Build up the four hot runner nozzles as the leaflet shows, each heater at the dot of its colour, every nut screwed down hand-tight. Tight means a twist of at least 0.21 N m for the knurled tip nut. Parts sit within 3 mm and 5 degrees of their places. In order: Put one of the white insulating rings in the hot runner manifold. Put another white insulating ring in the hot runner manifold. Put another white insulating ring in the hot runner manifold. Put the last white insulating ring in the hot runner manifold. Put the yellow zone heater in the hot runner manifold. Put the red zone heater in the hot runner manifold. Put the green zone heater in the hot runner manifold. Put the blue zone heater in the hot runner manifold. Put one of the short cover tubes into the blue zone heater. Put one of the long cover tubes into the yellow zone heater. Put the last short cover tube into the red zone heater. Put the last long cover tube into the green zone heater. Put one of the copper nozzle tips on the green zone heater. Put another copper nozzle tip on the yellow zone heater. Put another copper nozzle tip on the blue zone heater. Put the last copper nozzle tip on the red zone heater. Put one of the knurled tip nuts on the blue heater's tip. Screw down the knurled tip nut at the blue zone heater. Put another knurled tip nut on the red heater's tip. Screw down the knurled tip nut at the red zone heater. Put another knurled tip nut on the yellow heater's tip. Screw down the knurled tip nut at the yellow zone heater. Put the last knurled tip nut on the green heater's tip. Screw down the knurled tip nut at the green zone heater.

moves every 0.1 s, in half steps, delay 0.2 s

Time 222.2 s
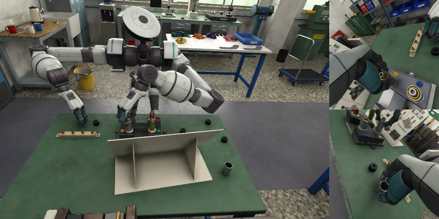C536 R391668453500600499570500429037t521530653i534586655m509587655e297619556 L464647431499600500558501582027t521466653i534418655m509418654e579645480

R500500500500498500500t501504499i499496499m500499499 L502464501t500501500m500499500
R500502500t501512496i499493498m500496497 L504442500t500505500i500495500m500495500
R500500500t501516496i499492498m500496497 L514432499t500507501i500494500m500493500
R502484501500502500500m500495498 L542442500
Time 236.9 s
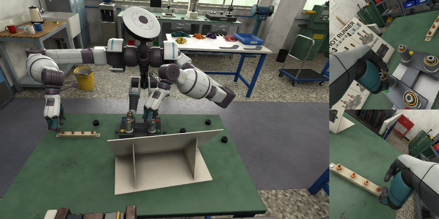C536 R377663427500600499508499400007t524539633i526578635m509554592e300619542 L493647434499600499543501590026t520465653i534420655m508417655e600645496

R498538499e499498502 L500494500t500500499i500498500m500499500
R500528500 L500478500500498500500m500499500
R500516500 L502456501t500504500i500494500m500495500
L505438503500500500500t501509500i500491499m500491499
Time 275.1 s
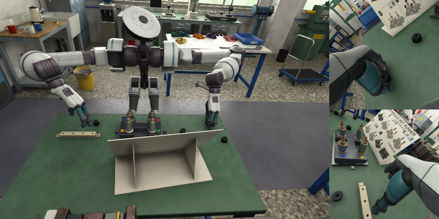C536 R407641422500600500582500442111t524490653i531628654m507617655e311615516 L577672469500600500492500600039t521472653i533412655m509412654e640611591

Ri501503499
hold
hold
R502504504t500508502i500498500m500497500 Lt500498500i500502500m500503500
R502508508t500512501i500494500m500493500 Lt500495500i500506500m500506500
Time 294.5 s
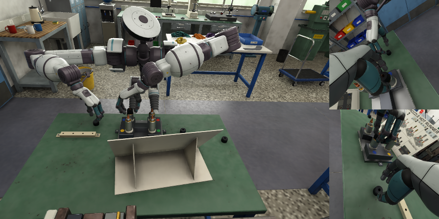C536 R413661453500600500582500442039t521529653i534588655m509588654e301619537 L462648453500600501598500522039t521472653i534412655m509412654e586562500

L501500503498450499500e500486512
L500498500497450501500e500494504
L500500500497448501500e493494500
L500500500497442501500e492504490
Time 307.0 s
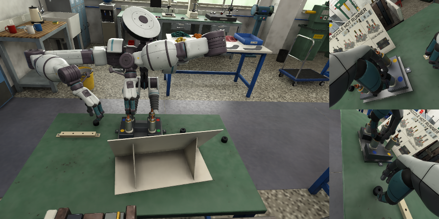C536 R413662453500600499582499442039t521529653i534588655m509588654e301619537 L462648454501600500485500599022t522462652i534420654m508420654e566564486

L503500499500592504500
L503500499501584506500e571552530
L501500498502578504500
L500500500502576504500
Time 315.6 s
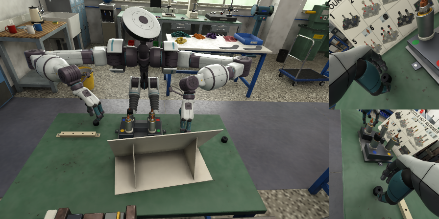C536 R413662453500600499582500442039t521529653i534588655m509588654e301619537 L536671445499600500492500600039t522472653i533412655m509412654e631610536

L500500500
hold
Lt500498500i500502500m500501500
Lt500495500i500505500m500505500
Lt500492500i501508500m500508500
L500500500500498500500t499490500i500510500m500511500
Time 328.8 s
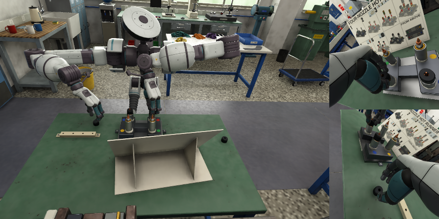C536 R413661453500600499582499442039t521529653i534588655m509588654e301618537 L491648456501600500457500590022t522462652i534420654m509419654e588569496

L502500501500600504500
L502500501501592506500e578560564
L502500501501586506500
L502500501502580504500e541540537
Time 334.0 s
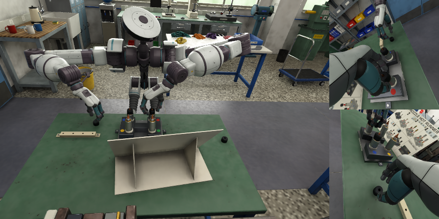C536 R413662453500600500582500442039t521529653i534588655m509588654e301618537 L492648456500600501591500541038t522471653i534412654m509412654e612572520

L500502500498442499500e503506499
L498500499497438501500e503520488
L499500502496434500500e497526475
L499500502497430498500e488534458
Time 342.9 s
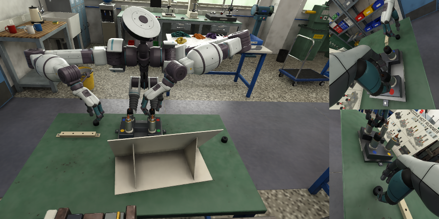C536 R413662453500600500582500442039t521529653i534588655m509588654e301618537 L492648456500600501585500553039t522472653i534413654m509412654e611569522

L499500502498436499500e502522482
L497500501498434499500e495534466
L497500501497428498500e485538451
L497502501497416498500e470548427
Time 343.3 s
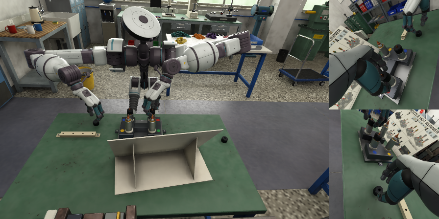C536 R413661453500600499582500442039t521529653i534588655m509588654e301618537 L492648456499600501555499584039t522472653i534413654m509412654e612570522

L497502501499406497500e451556404
L496500500499400497500e426536396
L496500500499396497500
L494500499498392496500e388464415
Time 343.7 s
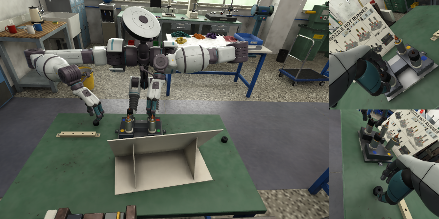C536 R413661453500600499582500442039t521529653i534588655m509588654e301618537 L492648456498600501498499600039t522472653i534413654m509412654e607579509

L494498499500390496500e379442430
L497498498500390496500e381448441
L499498497501390494500e393454453
L499500497501402494500e407450471
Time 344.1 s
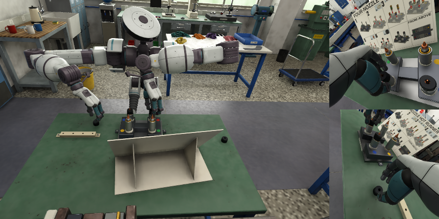C536 R413662453500600500582500442039t521529653i534588655m509588654e301618537 L491648456497600500430498571039t522472653i534413654m509412654e587575493

L499498497500418496500
L500498500500448496500e458482488
hold
L502500501501496498500
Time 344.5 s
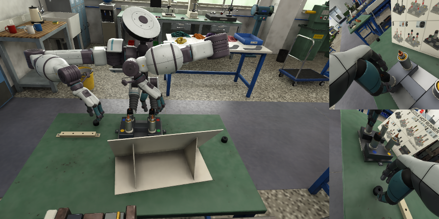C536 R413662453500600500582500442039t521529653i534588655m509588654e302619536 L491648455499600499401499515039t522472653i534413654m509412654e570567486

L500500500
Lm501501500
R500512500 Lt500497500i500504500m501504500
R500526500 Lt500493500i500507500m500508500
R500538500 Lt500490500i500510500m500510500
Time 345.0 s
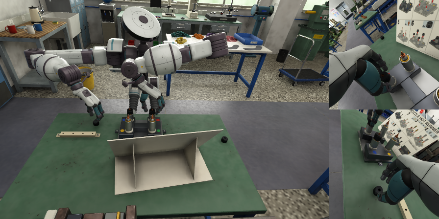C536 R413662453500600499582500442039t521529653i534588655m509588654e301618537 L491648455500600499401500510039t522472653i534413654m509412654e568566486

R500540500 L500500500500502500500t500490500i500505500m500505500
R500534500 Lt500502500i499500500m500501499
R500524500 L497500501500504500500t500495498i499503499m499504498
R500514500 L499502502500522500500t501486495i499508497m499508496
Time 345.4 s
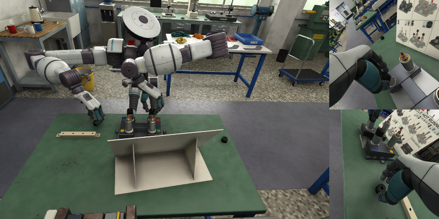C536 R413668453500600500582500442039t521529653i534588655m509588654e301620537 L491648455500600499401500511024t522464653i534420655m509419655e568566486

L499502502500548500500t502479493i499512496m499512495
L501500503502576501500e548502525
L501500503502596501500t502481494i498512497m500512496
L501500503499608502500e592516549
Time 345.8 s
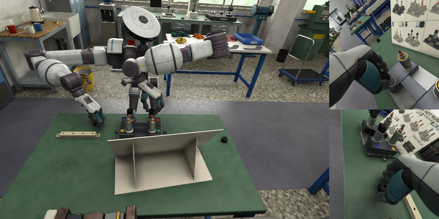C536 R413672453500600500582500442039t521529653i534588655m509588654e301621537 L491648455500600500404500526022t522462652i534420654m508419654e570567487

L502500504499610502500
L502500504499612502500e617542570
L503500502501610503500
L503500502501606503500e613560579
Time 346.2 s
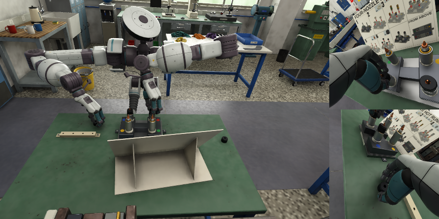C536 R413671453500600499582499442039t521529653i534588655m509588654e301620537 L491648456500600500444500583021t522462652i534420654m509420654e586569495

L502500501501602503500
L502500501500594504500e578556567
L502500501501586506500
L502500501502582504500
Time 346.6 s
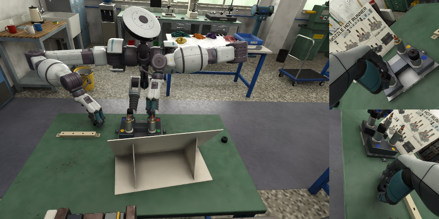C536 R413671453500600499582499442039t521529653i534588655m509588654e301620537 L492648456502600500515500599021t522462652i533420654m509420654e607580509

L503500499501578503500e531540526
L501500498501576503500e522558506
L501500498501576503500
L501502498503578502500
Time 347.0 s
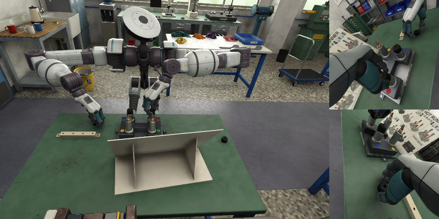C536 R413672453500600499582500442039t521529653i534588655m509588654e301621537 L492648456501600500568500574021t522462652i533421654m509420654e617589517

L501500498502578501500
L501500498502580501500
L499502497503586499500e467534447
L499502497503594499500
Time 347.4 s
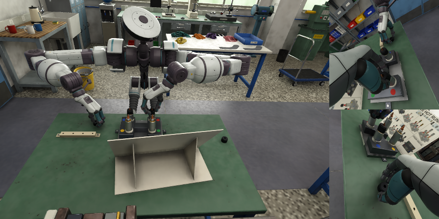C536 R413672453500600499582500442039t521529653i534588655m509588654e301621537 L492648456500600499596500528021t522463652i533421654m509420654e617600513

L499500497501602498500e434528420
L499502497501608498500t500480494e423520415
L497500498502610497500
L497500498502612497500e406498416
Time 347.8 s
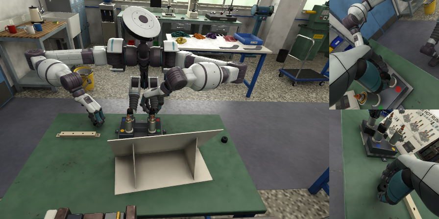C536 R413672453500600499582500442039t521529653i534588655m509588654e301620537 L492648455499600499594501465021t523463652i533421654m509421654e609607502

L497500498500612496500e405486425
L497500498500612496500e407482433
L497500498499612494500t496480493m500508496e410448447
L498500499499610494500t493480494m500508497e418396466
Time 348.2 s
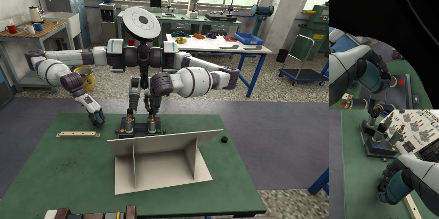C536 R413672453500600500582500442039t521529653i534588655m509588654e301621537 L492648455498600500542501409021t526463652i533420655m508422654e592608486

L498498499499600494500t490481494i498513496e428374487
L500498500499584494500t487482494e438386497
L503498499499554494500e457422502
L504498498499524497500
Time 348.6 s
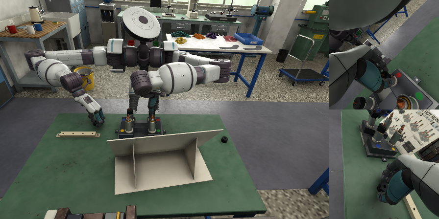C536 R413671453500600500582500442039t521529653i534588655m509588654e301621537 L491648455498600500470500405020t529461652i533419655m508423653e577593479

Lt487481494i499515496m501505498
hold
Rt500502500i500499500 Lt490484495i499513496m501504498
Rt500505500i500496500m500496500 Lt495493498i500506499m500502499
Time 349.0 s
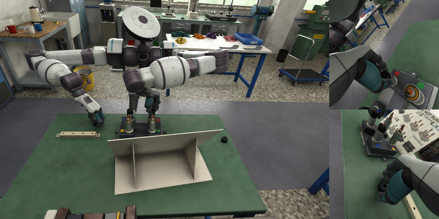C536 R413672453500600500582500442039t521529653i534588655m509588654e301621537 L491648455499600501449500414020t529462652i533418655m508424653e572583480

Rt500509500i500493500m500493500 L504500498t501500500i499500500m500500499
Rt500510500i500490500m500490500 L504500498498502499500t500501500i499499500m500499500
Rt500500499i500496500m501497500
Rt500503498i500501499m500501499 L504490498t499501500i500499500m500499500
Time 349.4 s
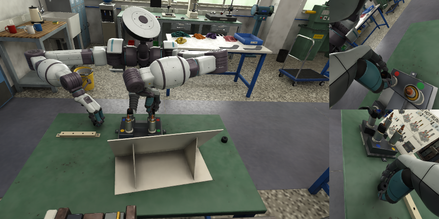C536 R413671453500600499582500442028t522534654i534583655m509583654e301621537 L491648455500600501449500414022t530463653i533417655m507423653e571583480

Rt501509497i499499499m500499498 L503478499498502499500t499502500i500498500m500498500
Rt502516496i499496498m500496498 L501462498t498507500i500494500m501492500e500480507
Rt501513497m500495498 L500450500t495507500i501496499m501491500e496470510
Rt501512497i499492498m500493498 L500452500t494505500i501498499m501492500e496472510
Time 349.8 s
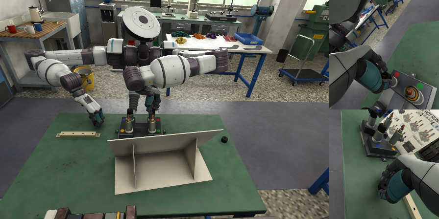C536 R413672453500600500582500442024t522537652i533582654m509582654e301621537 L491645455500600500448500414027t529465653i533415655m507420654e572583480

L500464500500498500500t495502500m501497500e498478508
L501482498500476500500t497501500i500501500e505488508
L501494498500448500500e519490514
R500500500500498500500 L503500499500418500500t499501500
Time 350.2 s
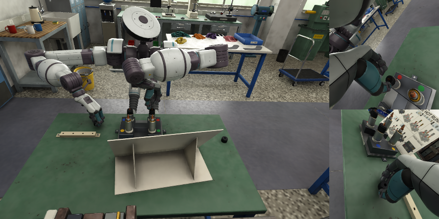C536 R413672453500600499582500442023t522538652i533581654m509581654e301621537 L491637455500600500449500414038t523471653i533412654m509412654e571577482

L502500501500398500500e557500533
R502500501500498500500 L502502501501388503500m500500501e580534535
L500500500501386503500e597570536
R503500499500498500500 L503500499501384503500e604578545
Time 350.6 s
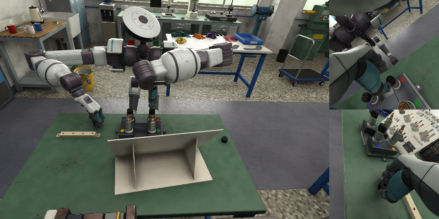C536 R413672453500600499582499443023t522538652i533581654m509581654e301621537 L491637455502600499507499400039t522471653i533412655m509412654e578576486

R501498498 L503500499501384503500
R500486500500498500500 L502500501500384504500e592502583
R500470500 L501498503498386503500
R508450498500490500500 L501496503497392505500e572468593
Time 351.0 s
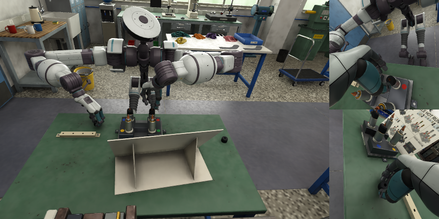C536 R413671453500600499583499444023t522538652i533581654m509581654e301621537 L491637455502600501576499436039t522472653i533412655m509412655e596587494

R519436493500482500500 L502498501497398505500
R533426485500474500500 L501500498498406503500
R549420478500468500500 L500500500498416503500e533486553
R563422471502466501500 L502492501498434503500e528510534
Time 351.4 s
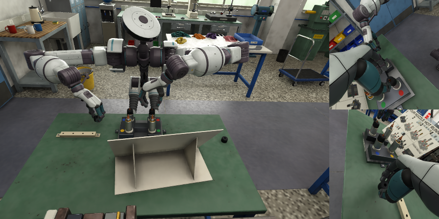C536 R415661452501600499587499451023t522538652i533581654m509581654e302619534 L491636455501600501600499505039t522472653i533413655m509412655e609580511

R573428465502466501500 L513480498496458502500e526524523
R581434463502464501500 L535476493497474501500e530540521
R583438464500464500500 L565484486499474502500e542564531
R586442464500466500500 L590500480499470502500e552584541
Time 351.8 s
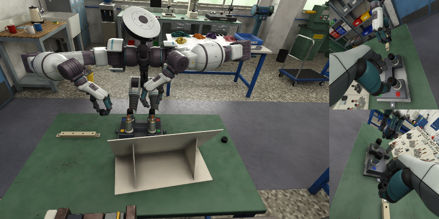C536 R428645446500600499596499473022t522538652i533581654m509581654e310616516 L493634455500600501590500544039t522472653i533413655m509412655e615580519

R586444464500466500500 L605516478499466502500e553576556
R587448462500466500500 L611528477500464500500e547556564
R587452462500466500500 L610534478500462500500e541540570
R581460463500468500500 L608536477498462499500e535532569
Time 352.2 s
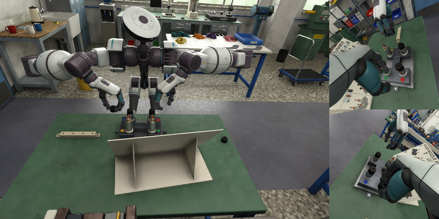C536 R445634439500600500600500498022t522538652i533581654m509581654e325612495 L511635450499600500578501562039t522472653i533413655m509412655e624594527

R574480468500472500500 L610538478499464497500e532530567
R555498475497478501500 L610536478499464497500e526530561
R532516487497486501500 L608538477500462500500e523530559
R510518495500492500500 L606536476500462500500e519522554
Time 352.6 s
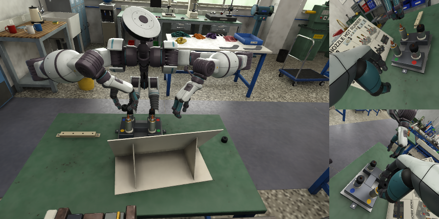C536 R461627432500600500598500520022t522538652i533581654m509581654e344608479 L533642446499600500559500580039t522472653i533413655m509412655e632602541

R503512499 L606536476499462497500
L608534477499462497500
R500500500498500499500 L610538478498462499500
L611536477498464499500
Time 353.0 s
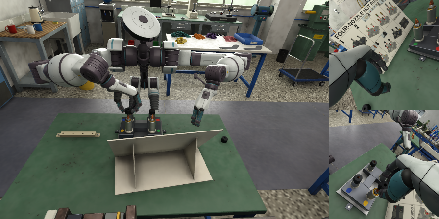C536 R464630430500600500597500525022t522538652i533581654m509581654e348610475 L555649440499600500536500593039t522472653i533413655m509412655e636607552

L608538477499464497500
L602536476499464497500
L593532479499468497500e506506518
Rt500512497 L576526483498474499500e503502511
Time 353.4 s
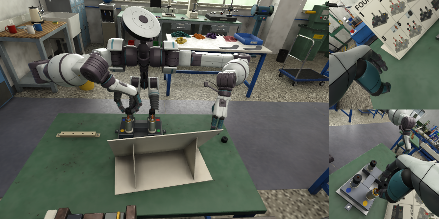C536 R464630430501600499597500525022t522538652i533581654m509581654e348610475 L578657436499600500510500599039t522472653i533413655m509412655e639612560

L554518489498482499500
L530512493499488497500
L512504496
hold
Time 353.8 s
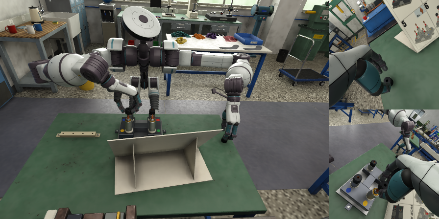C536 R464630430501600499597500525023t522538653i533581654m509581654e348610475 L592662433498600499494500600039t522472653i533413655m509412655e639613563

L500500500500500500500
hold
hold
R498500499500476500500
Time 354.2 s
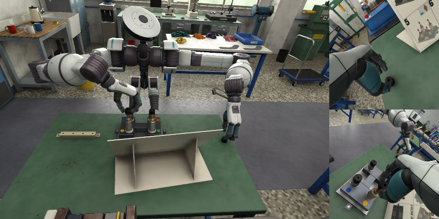C536 R464630430501600499597500525023t521538653i533581654m509581654e348610475 L593662432499600500492500600039t522472653i533413655m509412655e639613563

R497502498500448500500
R498502496502424501500
R502502497501414503500e583508453
R504500498501416503500
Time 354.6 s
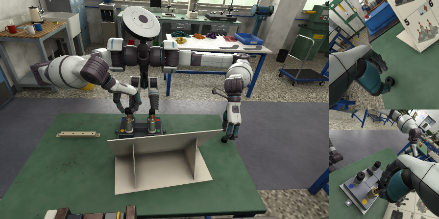C536 R463630430501600499589499546023t521538653i533581654m509581654e352611473 L592662432499600499492500600039t522472653i533413655m509412655e639613563

R503500499501432503500e566494470
R500510500501460503500
R499524502499484502500
R500534500
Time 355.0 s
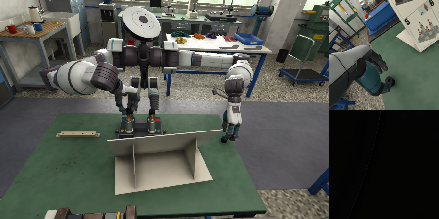C536 R464631430501600499554500584023t521538653i533580654m509581654e366613465 L593662432499600500492500600039t522472653i533413655m509412655e639614563

R499530497
R500524500501500503500
R501520503
R502518501
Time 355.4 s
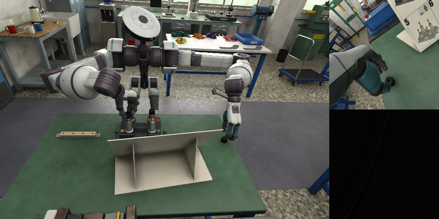C536 R464637430501600499551500586023t521538653i533580654m509581654e367615464 L592662432499600500492500600039t522472653i533413655m509412655e639614563

R500516500500504500500
R498510499500528500500e467500515
R497502501498554499500e444496526
R499500502498582499500
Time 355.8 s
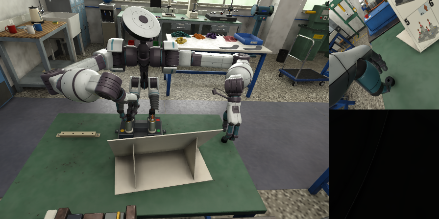C536 R464640430500600499553501585023t521537653i533580654m509581653e367618464 L593662432499600500492500600039t522472653i533413655m509412655e639614563

R499502502499598497500e407494551
R499502502499608497500
R498502503499608497500e407478563
R499500502498602496500
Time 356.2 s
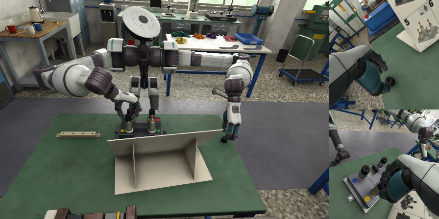C536 R464640430499600499591501542023t521537653i533580654m509581653e354616471 L592662432499600500492500600039t522472653i533413655m509412655e639614563

R499502502498594496500
R499502502498590496500e458468538
R501502503499586497500
R501502503499584497500e487460518
